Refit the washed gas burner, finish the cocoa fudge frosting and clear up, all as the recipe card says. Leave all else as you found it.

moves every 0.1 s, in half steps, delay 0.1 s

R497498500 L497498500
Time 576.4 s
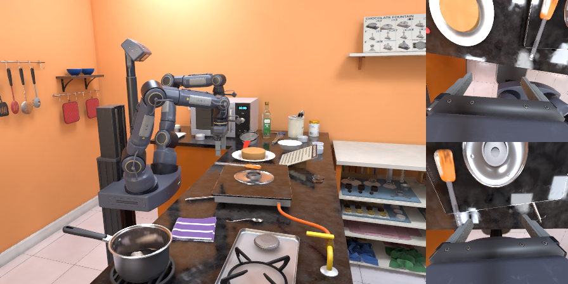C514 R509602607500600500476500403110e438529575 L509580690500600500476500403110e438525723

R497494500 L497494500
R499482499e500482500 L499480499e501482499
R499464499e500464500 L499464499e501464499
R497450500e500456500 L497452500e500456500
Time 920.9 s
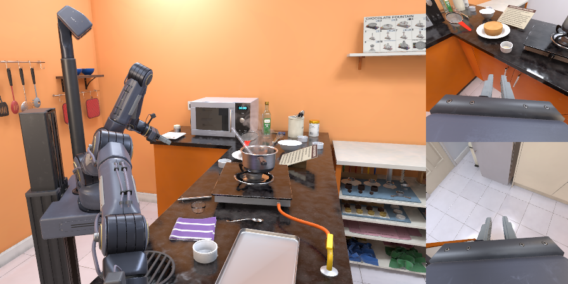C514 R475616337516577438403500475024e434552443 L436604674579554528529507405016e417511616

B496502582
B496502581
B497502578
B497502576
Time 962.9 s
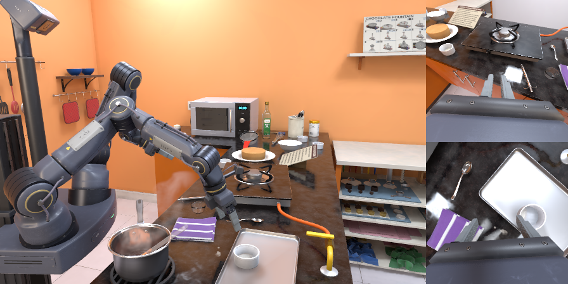C514 R510623479530594517549500413086e427537497 L453604601584554506503507400016e418510552

R454496599501464501500e460486529
R454496599501466501500e462488527
R454496596500466500500e463492526
R452494597500464500500e464494524
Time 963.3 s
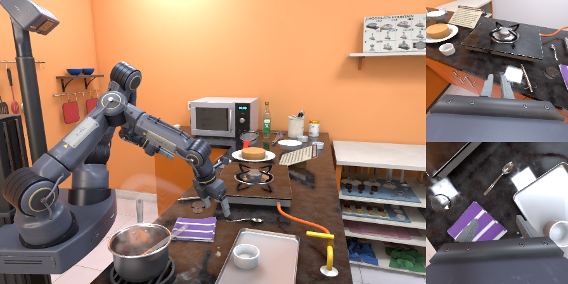C514 R501622500525594524570500428086e419534503 L453605601584554506503507400016e418510552

R452494597500464500500e467496524
R454496596500464500500e470498524
R455496594500466500500e473502521
R454496596501466501500e474504520
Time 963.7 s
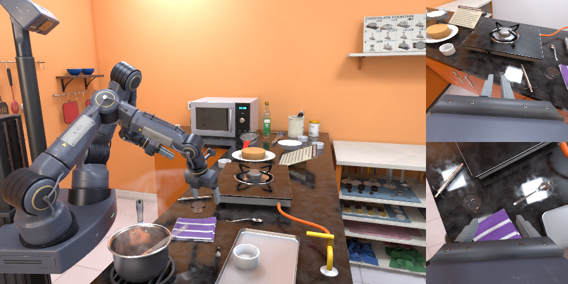C514 R491622521518594529586499449086e411533509 L453605601584554506503507400016e418510552

R457496586501468501500e478506518
R469496561500478500500
R479498535500486500500
R491496513
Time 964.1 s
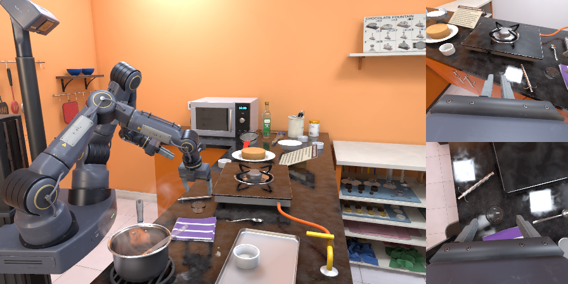C514 R484621537511594532594500467086e406534513 L453605601584554506503507400016e418510552

R497498503
hold
hold
hold
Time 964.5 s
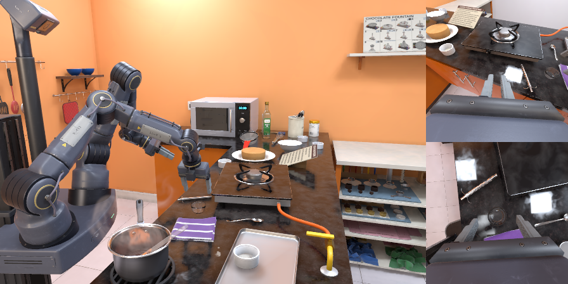C514 R484621538511594532595500469086e406534513 L453605601584554506503507400016e418510552

R497510497500500500489
R497524497
R497546500
R499558501e518528513
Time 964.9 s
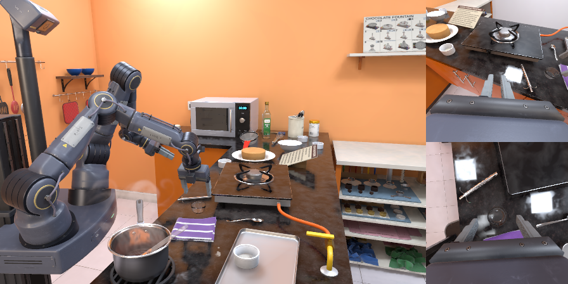C514 R483625538511594532595500469079e406535513 L453605601584554506503507400016e418510552

R499560501e518530513
R499548501e516526509
R499534501e512520505
R499524501e509516505
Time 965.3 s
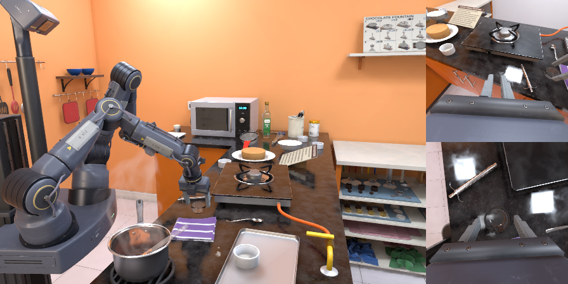C514 R484637539511594532595500469075e410540515 L453605601584554506503507400016e418510552

R499512501
R499502499
hold
hold
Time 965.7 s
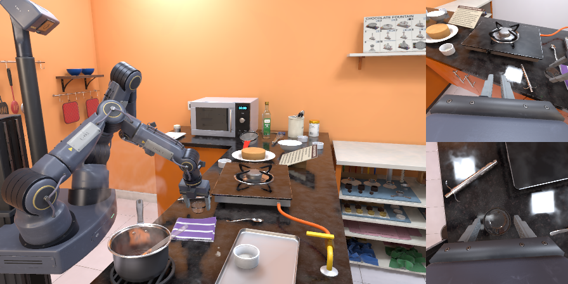C514 R484639539511594532595500469075e411542516 L453605601584554506503507400016e418510552

hold
R499498499501500499495
hold
hold
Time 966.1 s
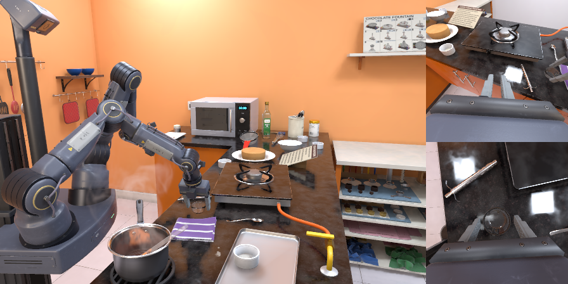C514 R484639539511594533595500469075e411542516 L453605601584554506503507400016e418510552

hold
R497498497500500500495
hold
R499498499500500500495
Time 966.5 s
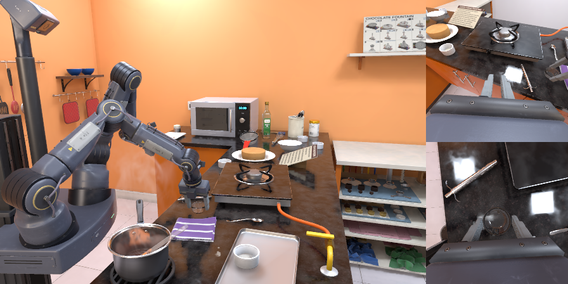C514 R484639539511594533595500469065e411542516 L453605601584554506503507400016e418510552

hold
R499500499500500500495
hold
hold
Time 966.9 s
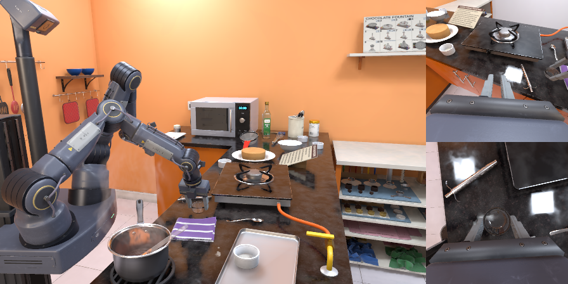C514 R484639539511594533595500469059e411542516 L453605601584554506503507400016e418510552

hold
R499490499500500500495
R499474499
R501452493
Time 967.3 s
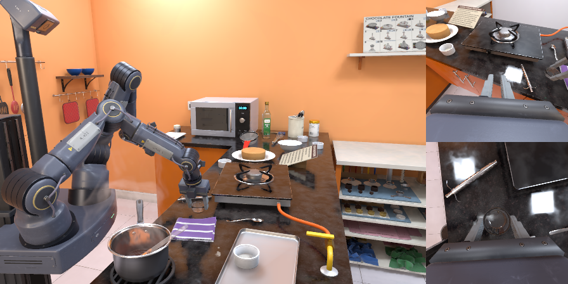C514 R484638539511594532595500469058e411542516 L453605601584554506503507400016e418510552

R503436481501502501500e487472488
R507432460501506501500
R515438436500508500500
R521442414500510500500
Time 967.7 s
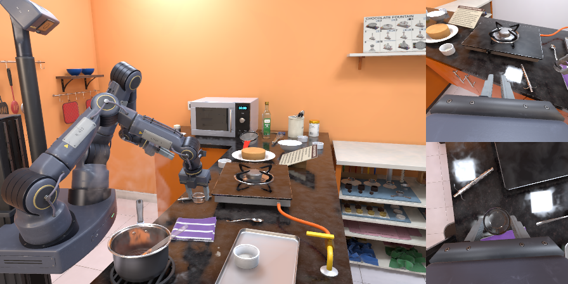C514 R485625534512594533594500466058e408536513 L453605601584554506503507400016e418510552

R522446407500510500500e511468461
R522448404500512500500e511472461
R524448403500512500500e514474458
R524452403500512500500e516478458
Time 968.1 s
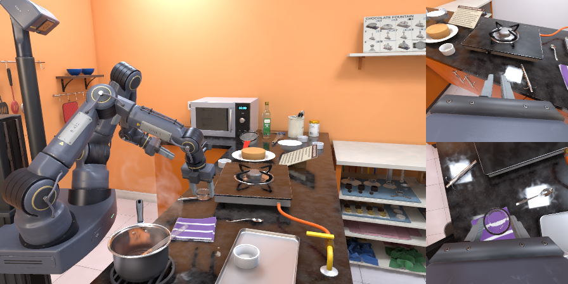C514 R490614514514594532591500459058e410528504 L453605601584554506503507400016e418510552

R524458403500510500500e521482459
R526464397500510500500e526486456
R526472397500512500500e529490456
R526478394500512500500e532494453
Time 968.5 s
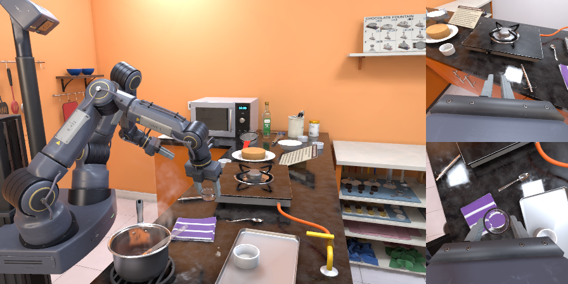C514 R496606493516594531587501451058e414524495 L453605601584554506503507400016e418510552

R525486395500512500500e535500453
R526492394500512500500e537506453
R527496392499510499500e540508450
R526498391499510499500e543512447
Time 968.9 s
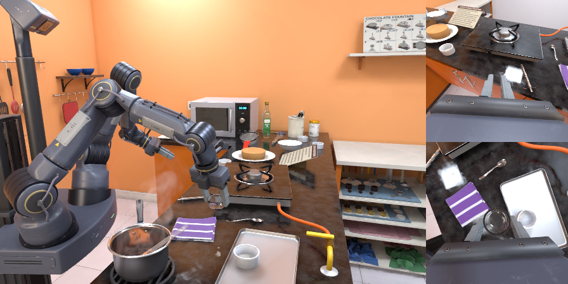C514 R502603470519594529583501444058e422524485 L453605601584554506503507400016e418510552

R526500391500512500500e543516444
R527502392500512500500e544522443
R526504397500512500500e541524443
R522512404500512497500e538528446
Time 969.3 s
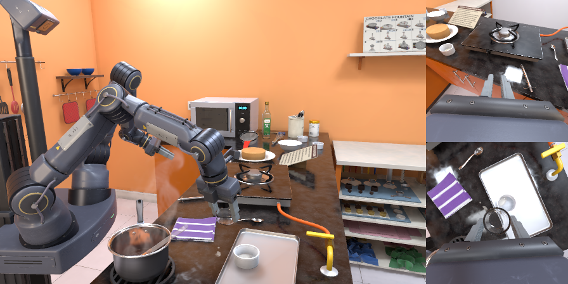C514 R508604447521594527578501437058e431527473 L453604601584554506503507400016e418510552

R520522413500512497500e537530447
R518536430500510500500e535534459
R514552445500512500500e533536470
R507574466499512499500e528538484
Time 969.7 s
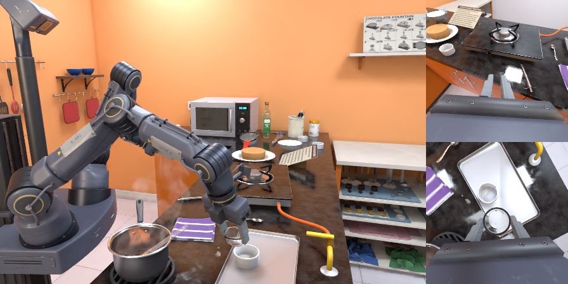C514 R513610430523594526572501431058e438533462 L453604601584554506503507400016e418510552

R501592487499512499500e525538496
R497600497500510500500e527544500
R499592501e525542499
R497574500500502500500e521538498
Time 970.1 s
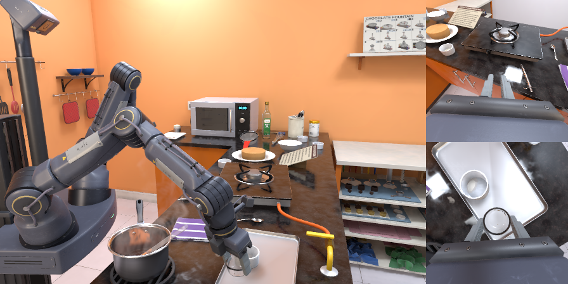C514 R513630427525594524567501426058e444541460 L453604601584554506503507400016e417510552

R497548500
R499522499
hold
hold
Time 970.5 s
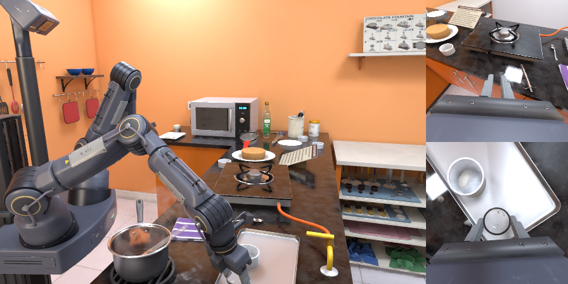C514 R513638427526594524567500425058e447546460 L453604601584554506503507400016e417510552

hold
R497504500500500500510
R497504500500500500509
hold
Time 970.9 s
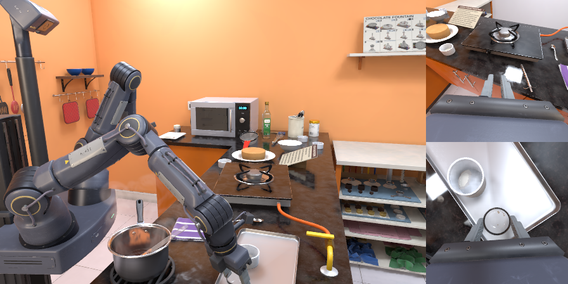C514 R513638427526594524567501425058e447547459 L453605601584554506503507400016e418510552

hold
hold
hold
R497488500
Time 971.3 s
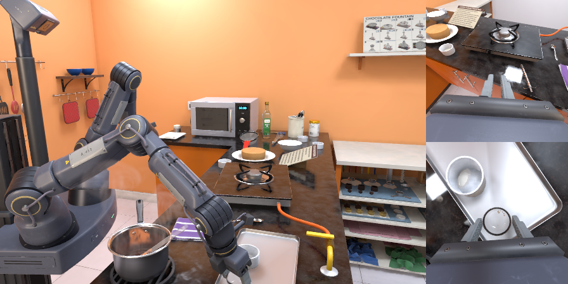C514 R513639427526594524567501425067e447547459 L453604601584554506503507400016e417511552

R496474499
R494452497500502500500
R491430498500504500500
R483420498500510497500e474456517
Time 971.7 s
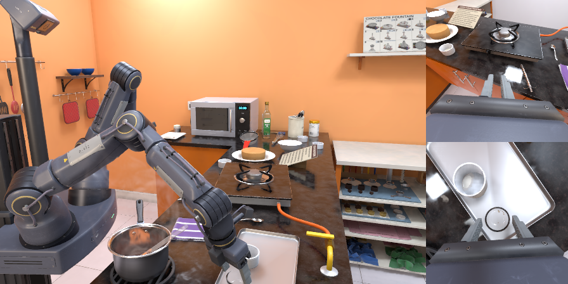C514 R513632427526594523566501425067e445544460 L453604601584554506503507400016e417510552

R475420501500518497500
R466428504501528496500
R461430505501534496500
R455430505500536494500e444448544
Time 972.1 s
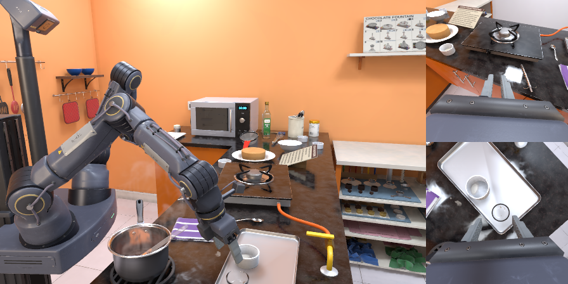C514 R507616427532593519553499415067e437532465 L453604601584554506503507400016e418510552

R454430507501538493500e442454550
R455434508501538493500
R454438507503538494500
R451444507501538496500
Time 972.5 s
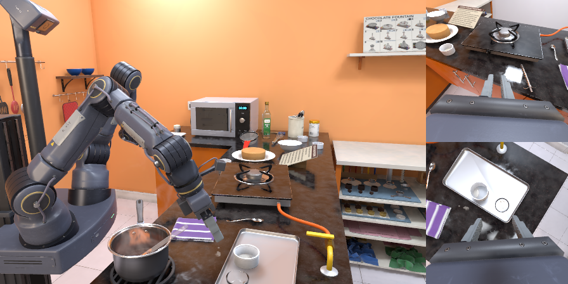C514 R498602429540591510528498404067e424522474 L453604601584554506503507400016e418510552

R448450507500538494500
R444460508500538494500e445490561
R441470509501540493500e448500563
R438486509501538493500e451506563
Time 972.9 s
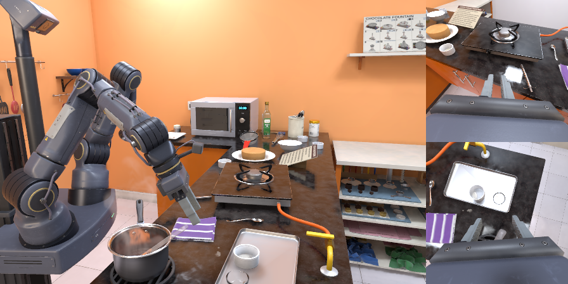C514 R486592430546589498499498400067e411516485 L453604601584554506503507400016e418510552

R434500507500536494500
R427512509501538496500
R427518512501538496500
R434520510501532496500e462530560
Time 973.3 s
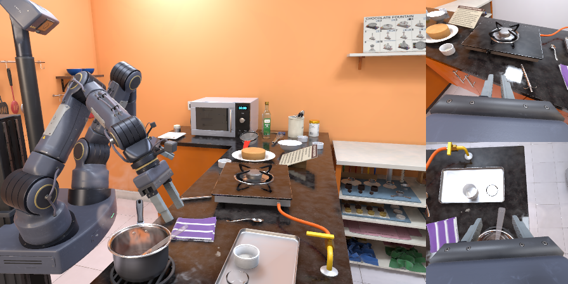C514 R472593433547587485471500404067e400518499 L453604601584554506503507400016e418510552

R452516508500522497500
R472510501500514497500
hold
R496500499
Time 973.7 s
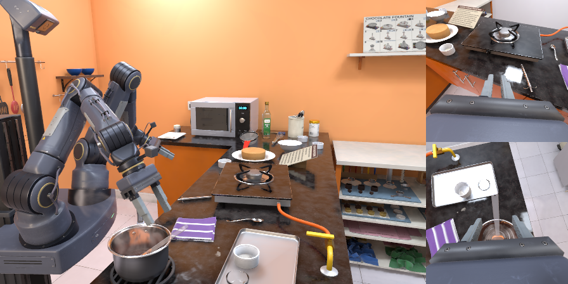C514 R464596434547585478457501410067e394523508 L453605601584554506503507400016e418511552

hold
hold
hold
R503508497501502501468
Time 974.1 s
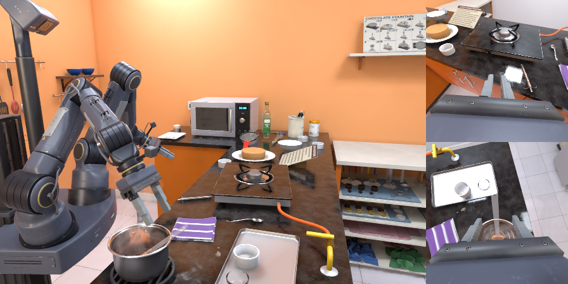C514 R464596434547586478457501410067e394523509 L453605601584554506503507400016e418510552

R511518497500504503500
R519532493500506503500
R524542495500506503500
R524542492501504501500
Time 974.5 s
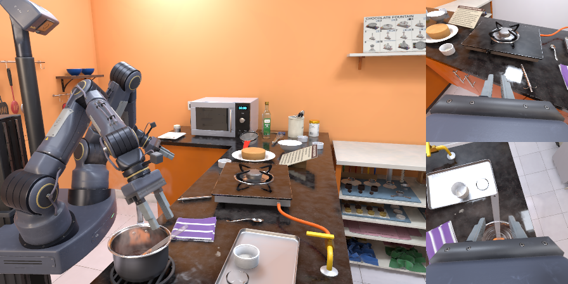C514 R467601433544587477454500411045e398525508 L453605601584554506503507400016e418510552

R518534492
R512526492e528508493
R508518494500500500500e521510498
R503510497e511504497
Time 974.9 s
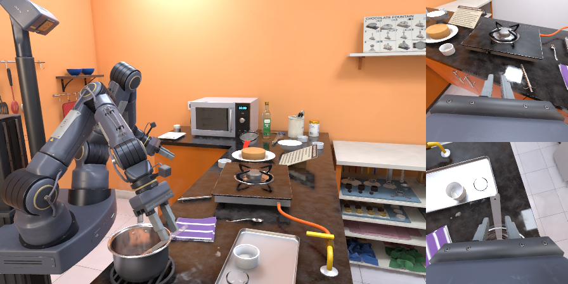C514 R471608432544587477453500412035e405526506 L453604601584554506503507400016e418510552

hold
hold
hold
R499498499500500500465
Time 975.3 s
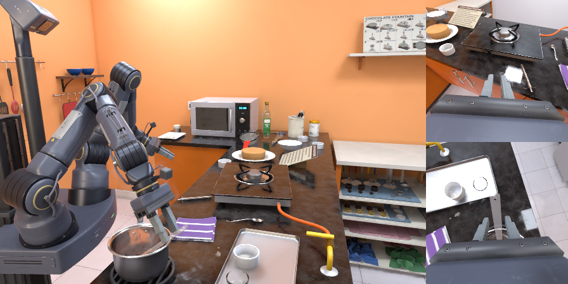C514 R471609432543587477453500412035e406527506 L453604601584554506503507400016e418510552

hold
hold
hold
hold
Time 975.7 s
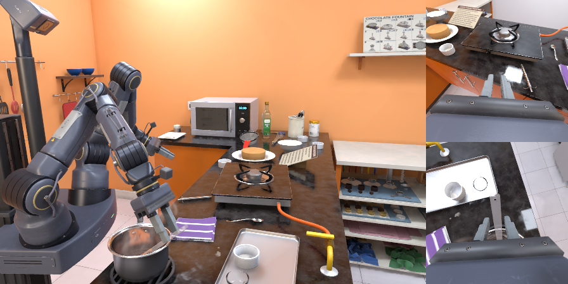C514 R471609432543587477453500412026e406527506 L453605601584554506503507400016e418510552

hold
R499498499
R504488496
R511474491
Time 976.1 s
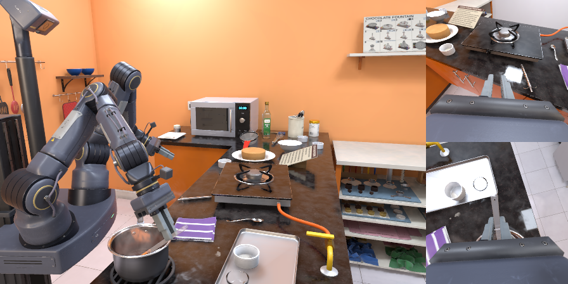C514 R471608432543587477453500412012e406527506 L453605601584554506503507400016e418510552

R516460488
R516448488
R514432491e494496500
R508418494e489496503
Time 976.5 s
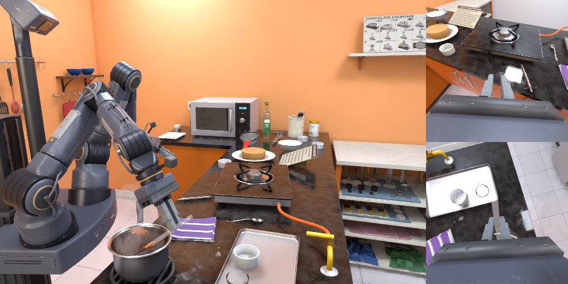C514 R475599430543587477453500412011e407526505 L453605601584554506503507400016e418510552

R507410495e487492499
R505412494e488490495
R504432496e494492495
R503452497
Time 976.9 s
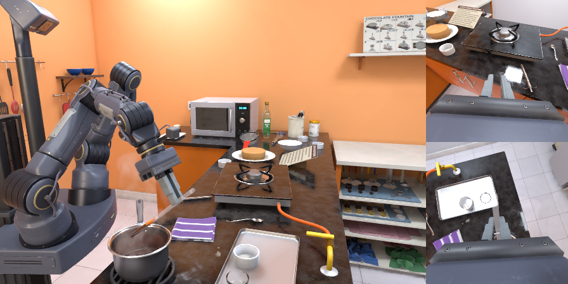C514 R477581429543587477453500412011e404525504 L453605601584554506503507400016e418510552

R500476497
hold
hold
R499500499
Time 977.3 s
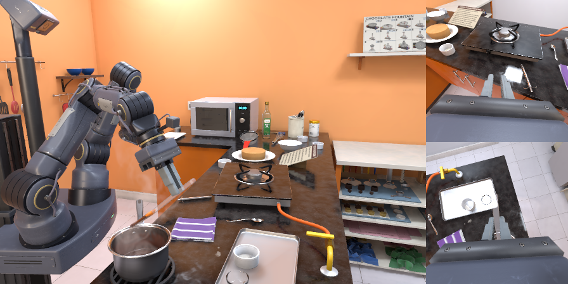C514 R477577429543587477453500412011e403523504 L453605601584554506503507400016e418510552

hold
hold
R499500499
hold
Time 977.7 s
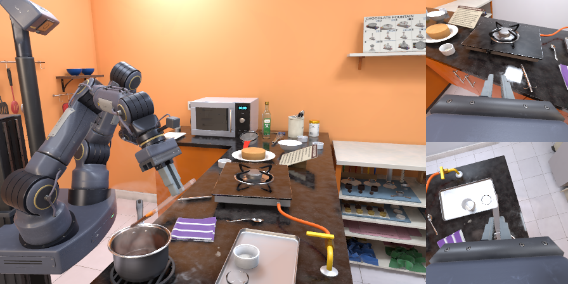C514 R477577429543587477453500412011e403524504 L453605601584554506503507400016e418510552

hold
hold
hold
hold
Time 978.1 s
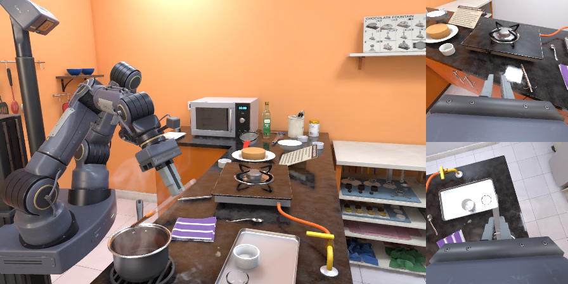C514 R477577429543587477453500412011e404524504 L453605601584554506503507400016e418510552

hold
R510502498503506500500
R524504497508512500500
R545510498513520501500
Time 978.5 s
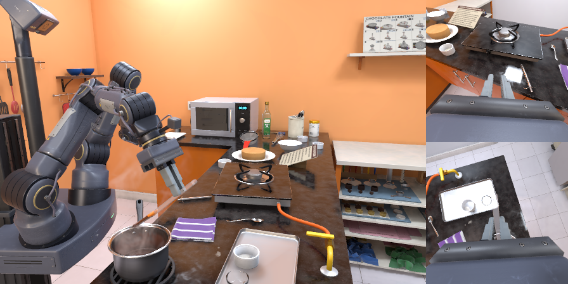C514 R479577429543587477450501413011e405524503 L453604601584554506503507400016e418510552

R559514497517526502500
R565520497518530501500e570532477
R565524497520532499500e568536475
R564530498520532499500e564536471
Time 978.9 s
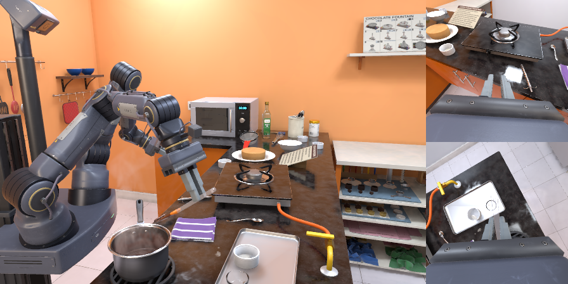C514 R492581428537590480434510425011e417529499 L453605601584554506503507400016e418510552

R562534500520532502500e561536466
R559540500520532502500e558536466
R557544503521532500500e552538466
R554548503520532499500e548538468
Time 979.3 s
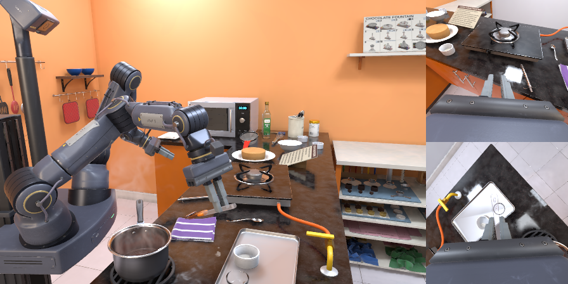C514 R506589428532594485418519445011e430537493 L453604601584554506503507400016e418510552

R551552503520532499500e545538465
R547552502520530499500e542540465
R544554502520530502500
R544558505520532502500
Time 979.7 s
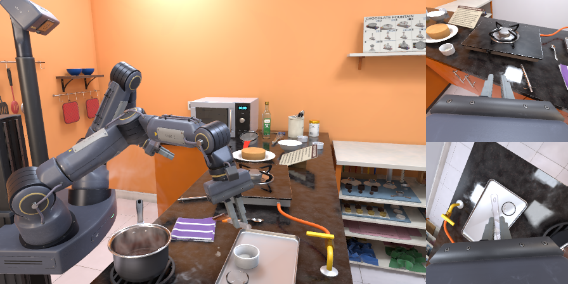C514 R517601429529595491408525469011e439545486 L453605601584554506503507400016e417510552

R544558505520532499500
R541558505520532499500
R541558505521530500500
R538560505521530500500
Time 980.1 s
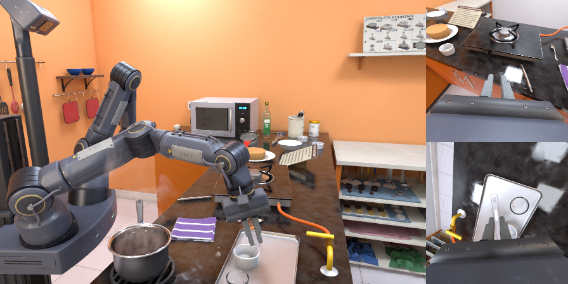C514 R527614430526596499404526496011e446554478 L453604601584554506503507400016e417511552

R538560505518532501500e528554460
R538562505518532501500
R534562504518528501500
R526564502514520499500
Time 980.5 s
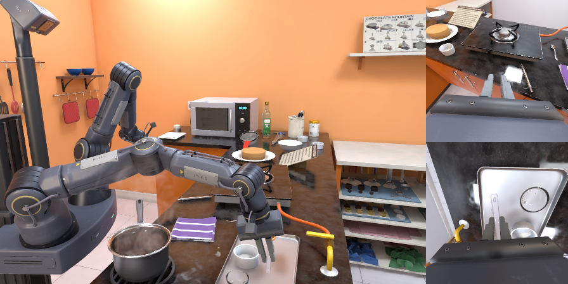C514 R535628431526596506405524522011e452564469 L453605601584554506503507400016e417510552

R516562503508514500500
R506546503
R500530500
hold
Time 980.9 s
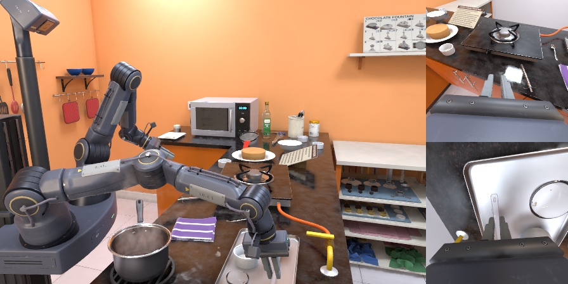C514 R539639432526596509408522531011e455572463 L453604601584554506503507400016e417510552

hold
R497498500501500499500
hold
hold
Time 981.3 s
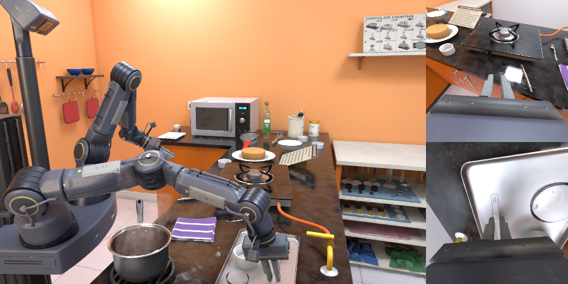C514 R539641432527596510408522531011e455573463 L453604601584554506503507400016e417510552

hold
hold
R497496500
hold
